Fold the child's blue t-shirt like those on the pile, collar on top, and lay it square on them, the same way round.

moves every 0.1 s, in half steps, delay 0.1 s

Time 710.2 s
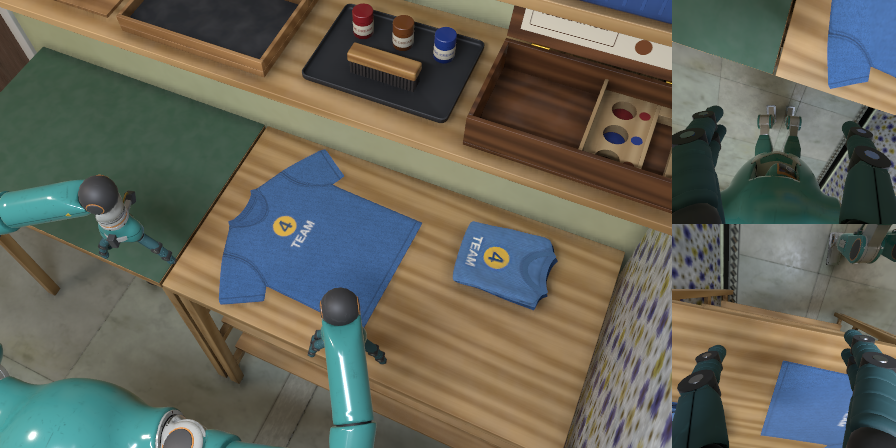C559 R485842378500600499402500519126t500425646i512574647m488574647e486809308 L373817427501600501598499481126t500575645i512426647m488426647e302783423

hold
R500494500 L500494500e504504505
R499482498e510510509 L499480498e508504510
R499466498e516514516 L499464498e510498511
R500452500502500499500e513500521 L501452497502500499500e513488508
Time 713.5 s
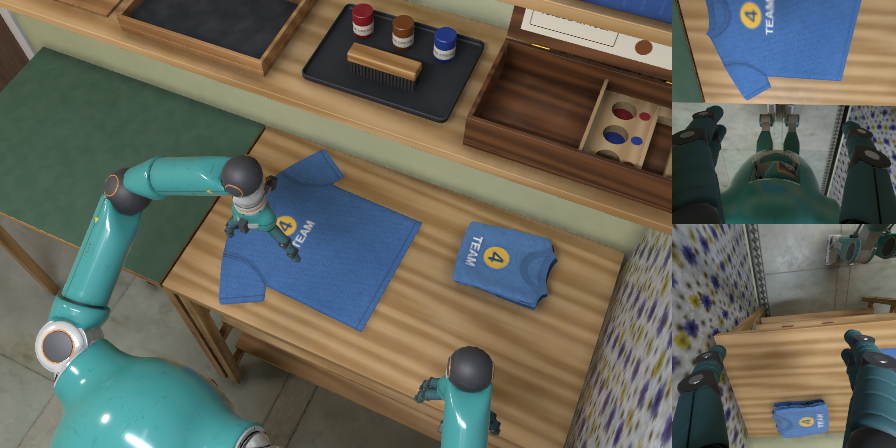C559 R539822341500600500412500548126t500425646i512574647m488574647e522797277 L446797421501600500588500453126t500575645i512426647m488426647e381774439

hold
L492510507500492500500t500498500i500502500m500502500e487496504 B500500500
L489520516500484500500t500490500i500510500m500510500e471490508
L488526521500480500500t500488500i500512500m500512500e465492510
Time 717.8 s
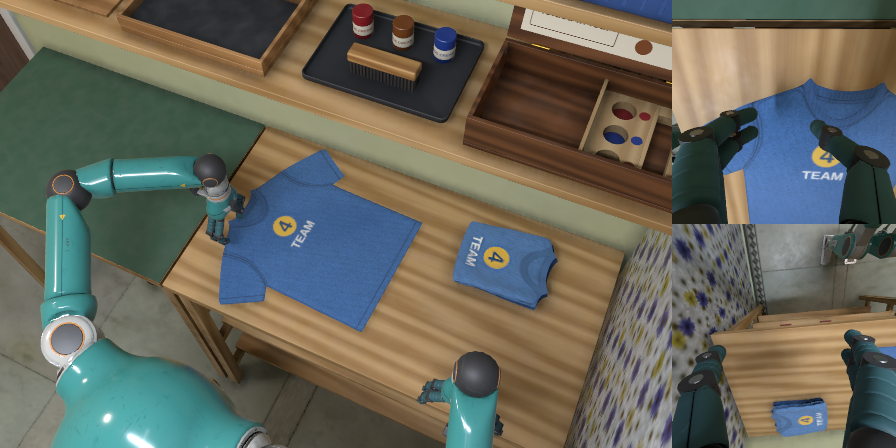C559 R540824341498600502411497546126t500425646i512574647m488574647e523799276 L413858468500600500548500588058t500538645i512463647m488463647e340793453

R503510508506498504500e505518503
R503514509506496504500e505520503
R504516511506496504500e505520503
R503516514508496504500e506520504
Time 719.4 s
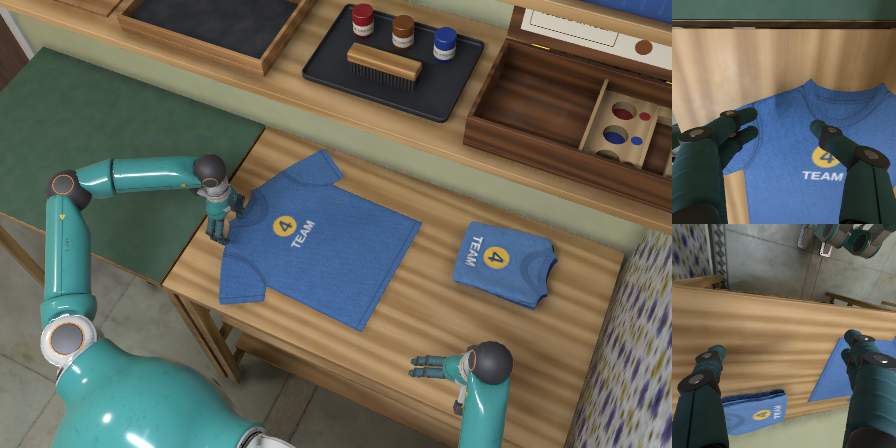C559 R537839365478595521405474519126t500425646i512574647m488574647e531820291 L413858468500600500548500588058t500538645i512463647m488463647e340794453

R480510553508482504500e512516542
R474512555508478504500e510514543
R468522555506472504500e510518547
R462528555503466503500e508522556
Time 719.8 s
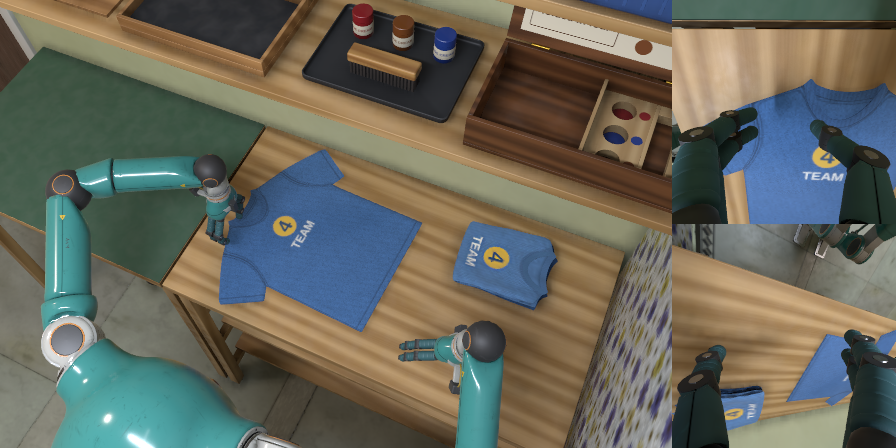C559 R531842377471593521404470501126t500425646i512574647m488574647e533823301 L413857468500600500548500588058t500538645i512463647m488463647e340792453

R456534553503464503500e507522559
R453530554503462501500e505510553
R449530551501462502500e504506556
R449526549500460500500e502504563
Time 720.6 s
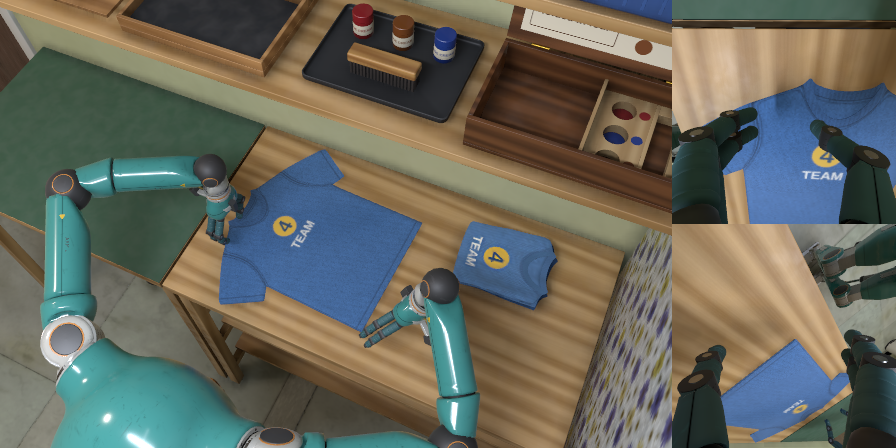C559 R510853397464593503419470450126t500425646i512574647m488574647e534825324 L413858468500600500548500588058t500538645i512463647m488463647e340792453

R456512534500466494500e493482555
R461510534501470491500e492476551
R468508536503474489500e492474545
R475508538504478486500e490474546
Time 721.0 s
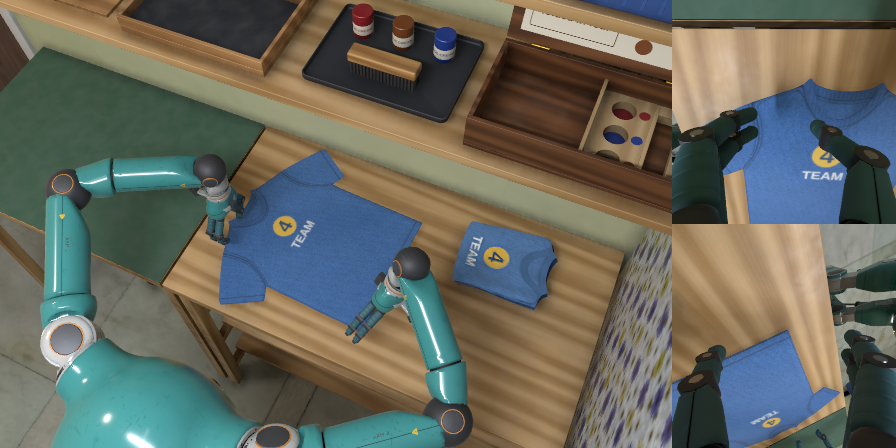C559 R501856405470595495432475431126t500425646i512574647m488574647e533822337 L413857468500600500548500588058t500538645i512463647m488463647e340792453

R480508541506482485500e489474542
R486506539508484485500e490472533
R489504535508484485500e489472531
R492502532506486485500e489474529
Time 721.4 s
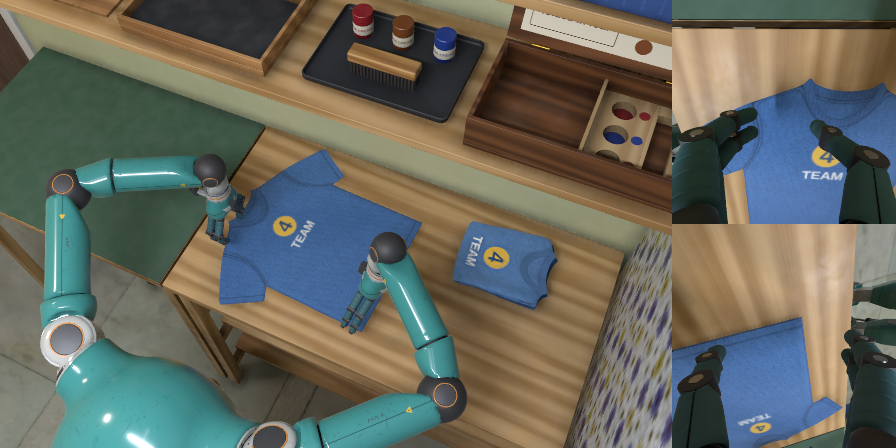C559 R497858414483598495442486420126t500425646i512574647m488574647e530814348 L413858468500600500548500588058t500538645i512463647m488463647e340793453

R496500531506488485500e489472525
R496502527506490487500e489478525
R497500522504490488500e491482518
R498498520503492491500e491484518
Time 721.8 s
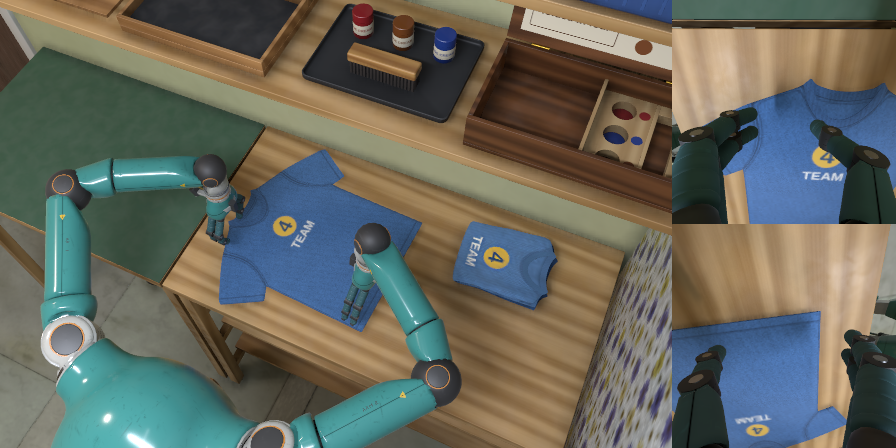C559 R496858420494600498448495415126t500425646i512574647m488574647e527809353 L413858468500600500548500588058t500538645i512463647m488463647e340793453

R499498515504492492500e493480511
R499500511504494492500
R499498509503496495500
R500502506501498496500
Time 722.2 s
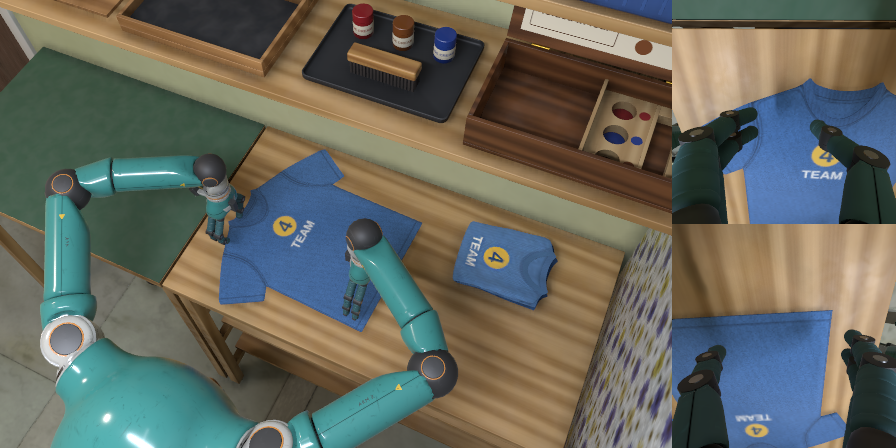C559 R496858423499600500452499412126t500425646i512574647m488574647e526806355 L413857468500600500548500588058t500538645i512463647m488463647e340792453

hold
hold
hold
R500502500t500502501i500498501m500498501 L500502500
R500504500t500511504i500492503m500492503 L500504500
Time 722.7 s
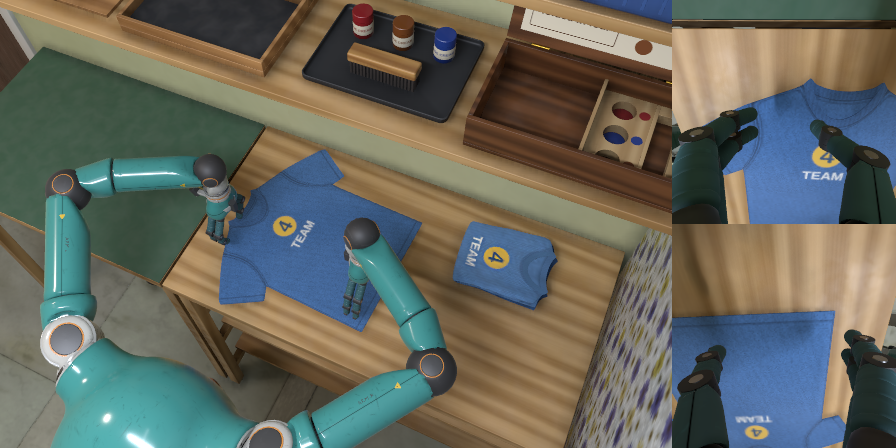C559 R496858424500600500452500412126t500425646i512574647m488574647e526806356 L413858468500600500548500588058t500538645i512463647m488463647e340792453

R499506498t500505500i500495500m500495500 L500506500
R499506498i500497499m500497499 L502506499
R502508499i500500498m500500498 L502506499
R502508499t500501499i500498499m500498499 L502506499
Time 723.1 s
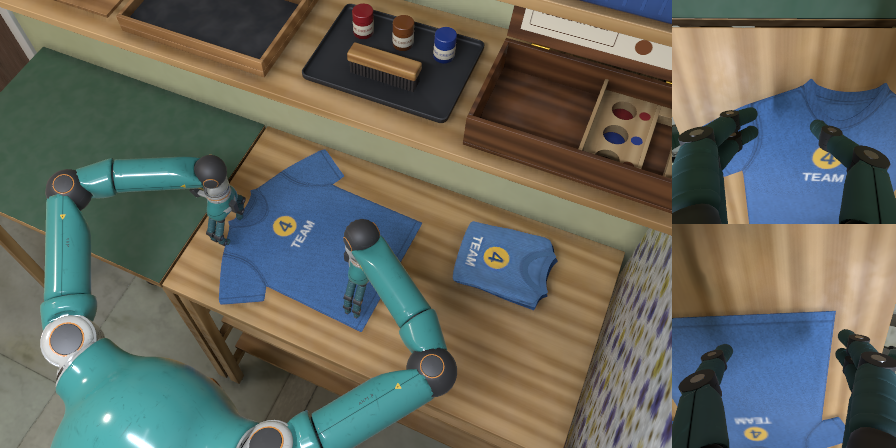C559 R496859423500600500452500412119t500431646i512568647m488568647e526807356 L413859468500600500548500588058t500538645i512463647m488463647e341793453

R499508498t500503499i500496499m500496499 L502508499
R499508498t500504500i500496500m500496500 L500508500
R501508497t500504500i500496500m500496500 L500508500
R502508499t500503500i500495500m500495500 L502508499
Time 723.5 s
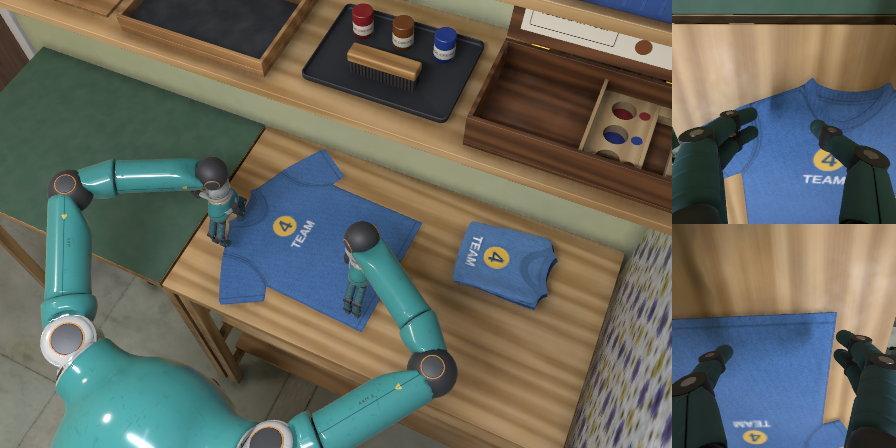C559 R496860423500600500452500412113t500434646i512564647m488564647e526808355 L413860468500600500548500588058t500538645i512463647m488463647e341794453

R500510500t500503500 L502510499
R499510498t500506500i500495500m500495500 L502510499
R499510498t500508500i500495500m500495500 L502510499
R499510498t500506500i500495500m500495500 L502508499
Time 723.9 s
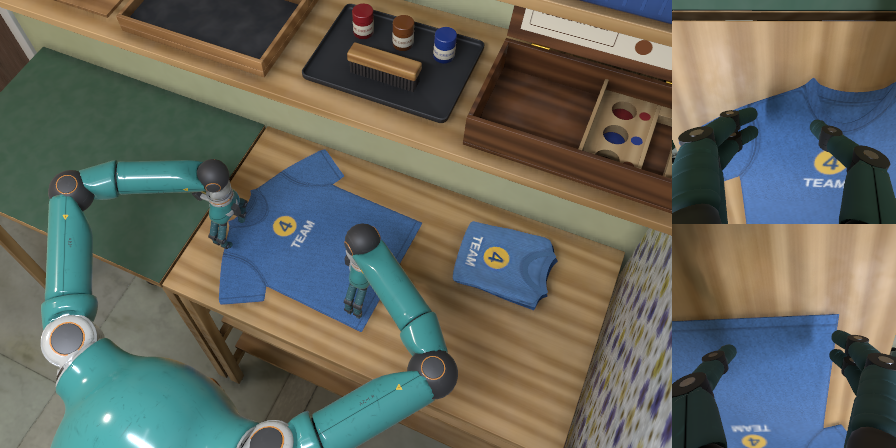C559 R496863423500600500452500412102t500439646i512559647m488559647e527809355 L414863468500600500548500588058t500538645i512463647m488463647e341795453

R499510498t500507500i500495500m500495500 L502508499
R500510500t500504500i500495500m500495500 L502508499
R502510499t500506500i500495500m500495500 L502510499
R501510497i500495500m500495500 L502510499
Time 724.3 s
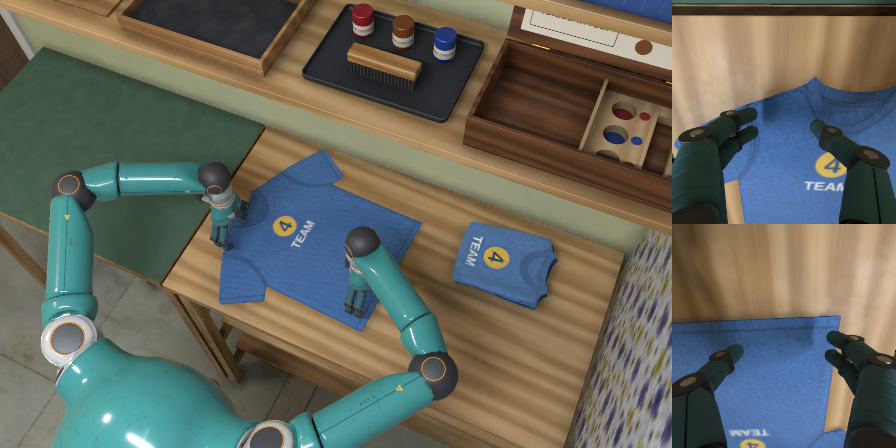C559 R496865423500600500452500412089t500447646i512553647m488553647e527810355 L414864468500600500547500588058t500538645i512463647m488463647e342796453

R499510498t500506500i500495500m500495500 L502510499
R500508500i500495500m500495500 L502508499
R500508500t500506500i500495500m500495500e501496497 L500508500
R501510497i500495500m500495500 L500510500
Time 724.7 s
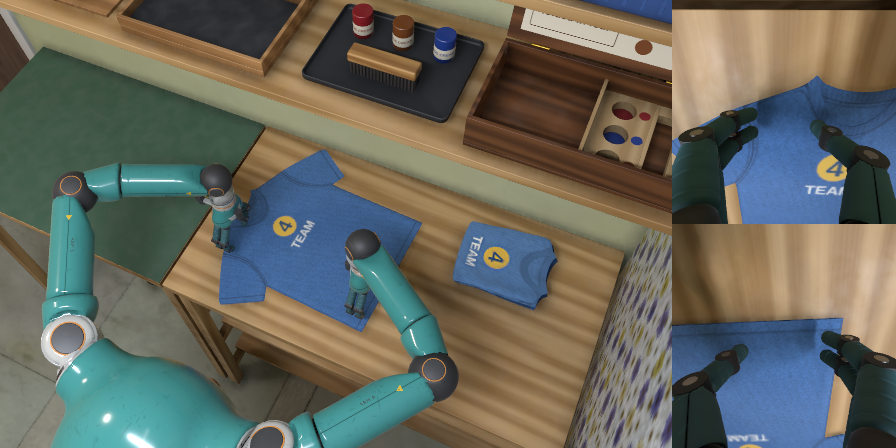C559 R496867422500600500452500412078t500452646i512547646m488547646e527810354 L415866467500600500548500588058t500538645i512463647m488463647e342797454

R501508497t500506500i500495500m500495500 L502508499
R500508500i500495500m500495500 L502506499
R500508500t500506500i500495500m500495500 L502508499
R500508500i500495500m500495500 L502508499
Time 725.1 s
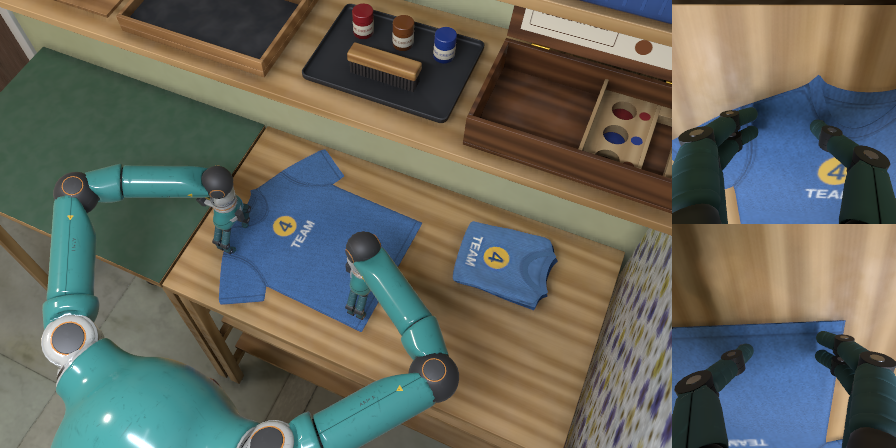C559 R496869422500600500452500412068t500458646i512543646m488543646e527811354 L415868467500600500548500588058t500538645i512463647m488463647e342797454

R499506498t500507499i500494500m500494500 L502506499
R499506498t500517496i500486498m500486498 L502506499
Rt500505499i500497500m500497500 L500506500
R500504500t500496500i500502500m500502500 L500504500
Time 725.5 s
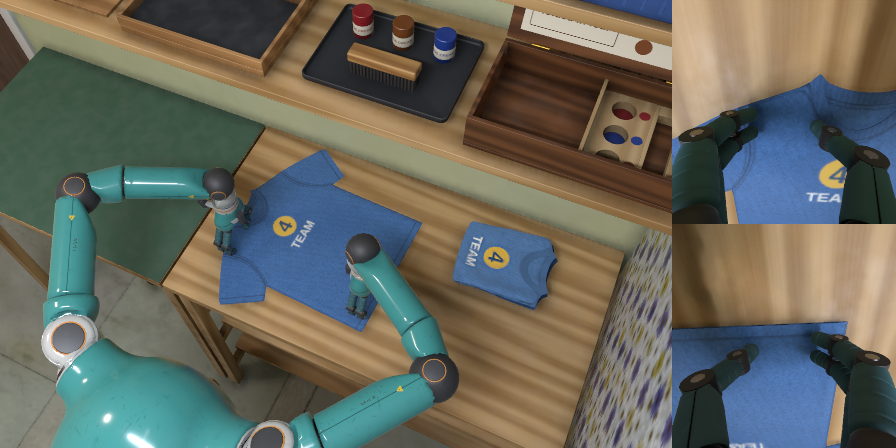C559 R496870422500600500452500412052t500466645i512535646m488535646e527811354 L415870467500600500548500588058t500538645i512463647m488463647e343798454

R500504500t500490502i500506501m500506501
hold
hold
hold
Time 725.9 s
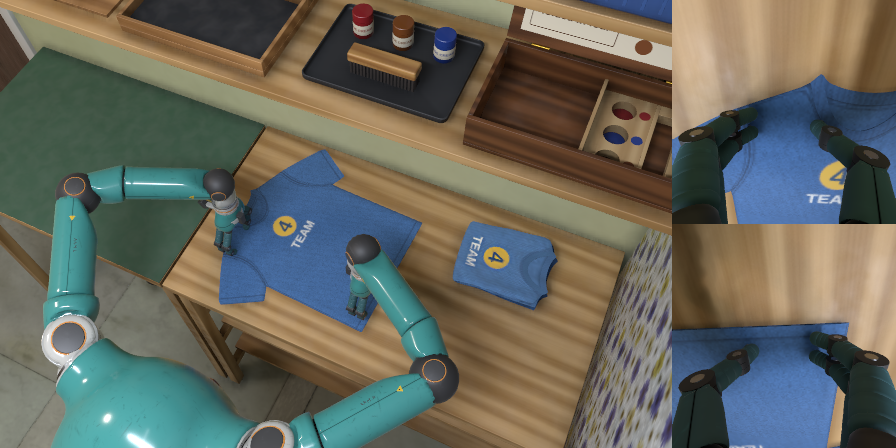C559 R496871422500600500452500412057t500462645i512537647m488537647e527812354 L415870467500600500548500588058t500538645i512463647m488463647e343798454

R500502500 L500504500
R500504500
R500504500 L500506500
R500504500 L500508500
hold
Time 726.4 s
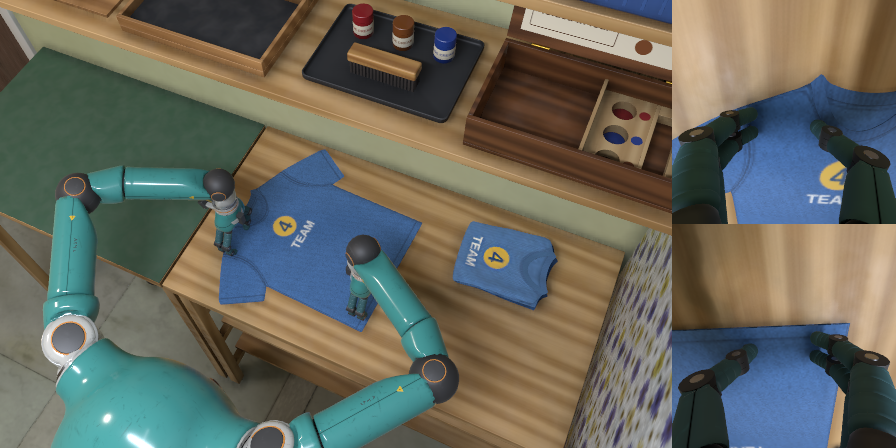C559 R496872422500600500452500412058t500462646i512537647m488537647e527812354 L415870467500600500548500588058t500538645i512463647m488463647e343798454

hold
hold
R500502500
R500504500 L500506500
R503506501 L500504500
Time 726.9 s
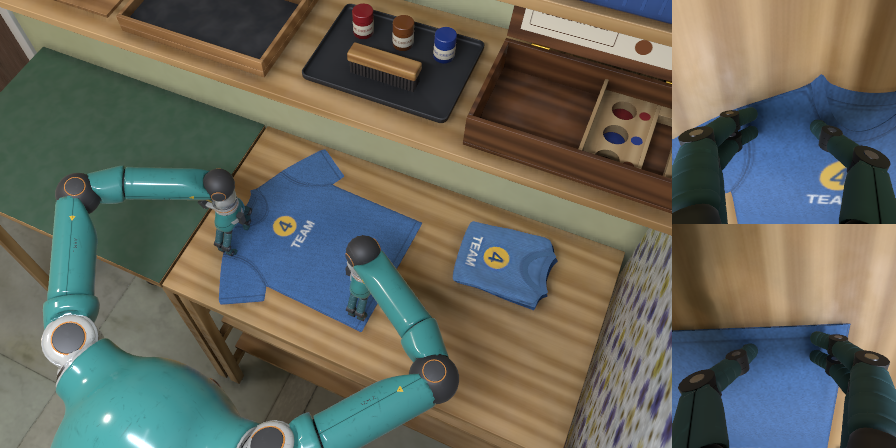C559 R496872421500600500452500412058t500462646i512537647m488537647e527812354 L415870467500600500548500588058t500538645i512463647m488463647e343798454

R503506501
hold
Lt500501501
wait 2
Rt500504500i500497500m500497500 Lt500497500i500503500m500503500
R500506500500500500500t500512498i500491499m500491499 Lt500488498i500509499m500509499
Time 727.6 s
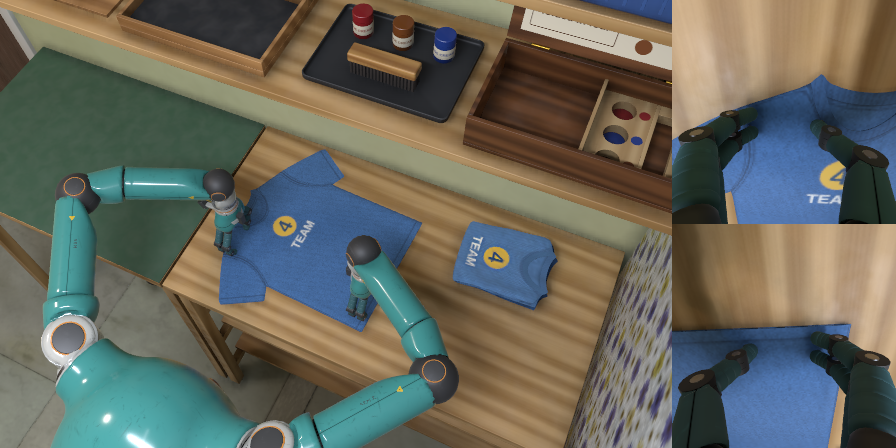C559 R496872421500600500452500412057t500462646i512537646m488537646e527812354 L415870467500600500548500588058t500538646i512463647m488463647e343798454

Rt500524494i500482497m500482497 Lt500477494i500518497m500517497
Rt500535487i500472493m500472493 Lt500466488i500526493m500526493
R503504501500500500500t500529489i500475493m500475493 Lt500472489i500524493m500524493
Rt500516494i500484496m500484496 Lt500484494i500515496m500516496
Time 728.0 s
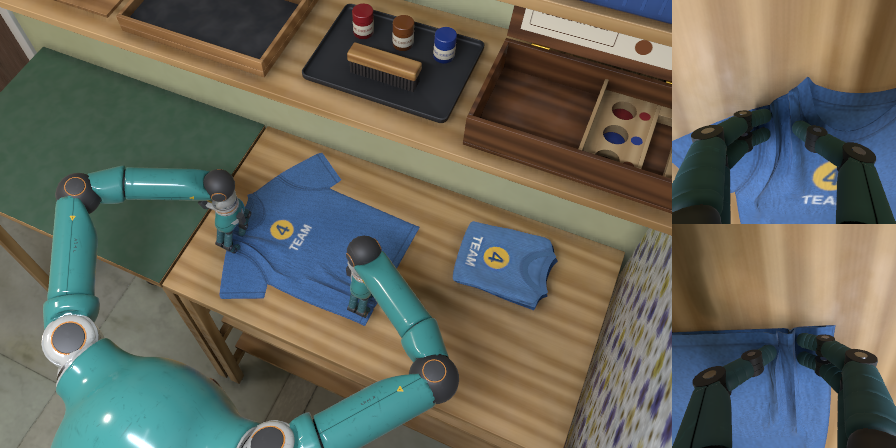C559 R496873421500600499452499412001t500494636i512513641m488513641e527813354 L415871467500600500548500588004t500508637i512487642m488486641e343799454

Rt500499502i500498501m500498501 Lt500501502i500502501m500502501
Rt500486507i500509504m500509504 L500500500499500503500t500513507i500491504m500492504
R500500500498500501500t500477509i500516505m500516505 Lt500521508i500484505m500485505
Rt500482507i500513504m500513504 Lt500518507i500488504m500488504
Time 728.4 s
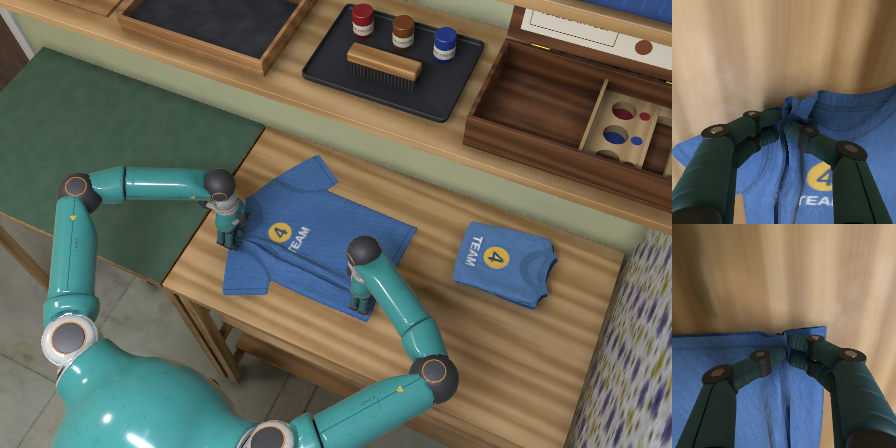C559 R496873421500600499452499412006t500490640i512514643m488514643e527813354 L415871467499600499547501588009t500512640i512486643m488486643e344799454

Rt500486505i500510503m500510503 Lt500515505i500492502m500491502
Rt500493503i500505502m500504502 Li500499501m500497502
Rt500493503m500503502 Lt500508503m500499501
Rt500498502i500500501m500499501 L501506502498500501500t500498500i500503499m500503499
Rt500507499i500494499m500494499 Lt500487496i500510497m500511497
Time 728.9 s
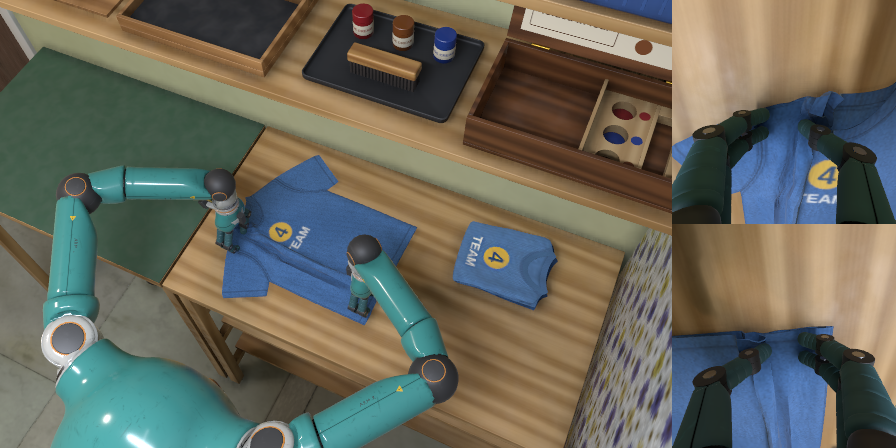C559 R496872421499600499452499412028t500477645i512523646m488523647e527812354 L415870467500600500548501588032t500525645i512476647m488476647e344798454

R500506500498500501500t500516494i500486496m500487496 Lt500477491i500517494m500518494
R500506500t500518493i500485495m500485495 Lt500478491i500516495m500517495
Rt500510497i500491498m500491498 Lt500488496i500510497m500510497
Rt500501501i500498500m500498500 Lt500499502i500502501m500502501
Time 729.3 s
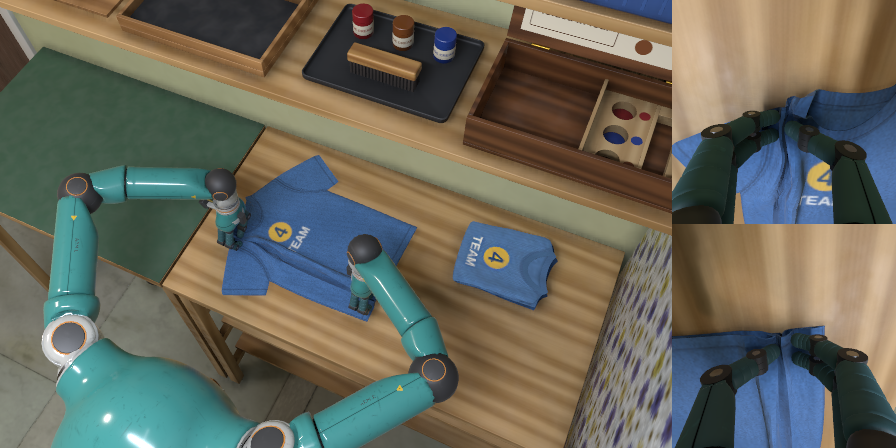C559 R496873422499600498452498412001t500492640i512511643m488511643e527813354 L415871467499600499548501588000t500506639i512490642m488490643e344799454

Rt500496503i500502502m500502502 Lt500502503i500499502m500500502
Rt500496503i500502502m500503502 Lt500504503m500499502
Rt500496503i500502502 Li500499501
Rt500496502 Lt500504502i500499501m500499501
Rt500497502m500502501 Li500499502m500498501
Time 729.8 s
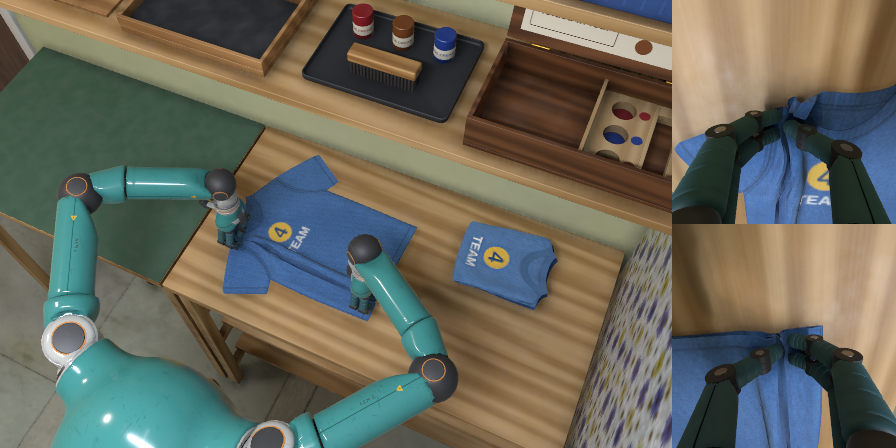C559 R496873421499600498452498412004t500490643i512512645m488512645e527812355 L415871467499600499548501588002t500508642i512489644m488489645e344799454

Ri500501501 Lt500504502i500498501
Rt500497502i500502501 Li500499501m500498501
hold
Rm500501501
Lt500504502i500499500
Rt500496501i500502501m500502501 Lt500505503i500498501m500498501
Ri500501501m500501501 Li500499501
hold
Rt500500501i500499500m500499500 Lt500501501i500502500m500501500
Rt500508497i500494497m500493497 Lt500494498i500507497m500507498
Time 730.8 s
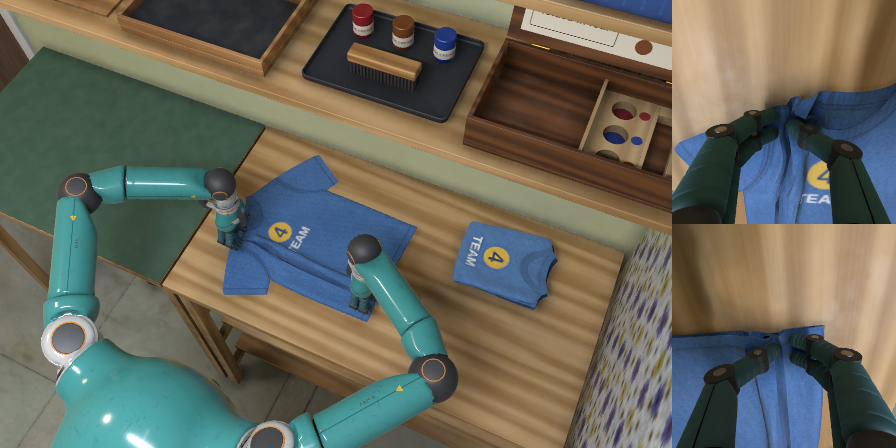C559 R496872421499600498452498412008t500487644i512513646m488513646e527812355 L415870467499600499548501588007t500511644i512486647m488487646e344799454

Rt500515493i500488495m500488495 Lt500488495i500512495m500512496
Rt500516492i500487494m500487494 Lm500511496
Rt500518490i500485493m500485493 Lt500486493i500512495m500512495
hold
Rt500525483i500479489m500479489 Lt500478487i500517492m500518491
